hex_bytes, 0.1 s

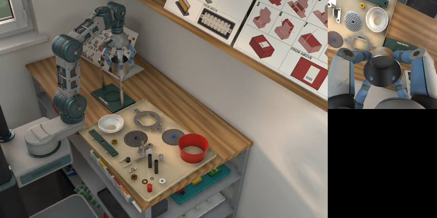R -210 946 1543, 0 100 -1, -21 1 98, 76, tips 0 -47 157, 48 0 157, 0 48 158, -48 0 157. Base. Camera 1263, 0 63 78, 100 -1 0

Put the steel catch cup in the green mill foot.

85A9147A08047FE7D09E3800800800800800800800800800800800800800800800
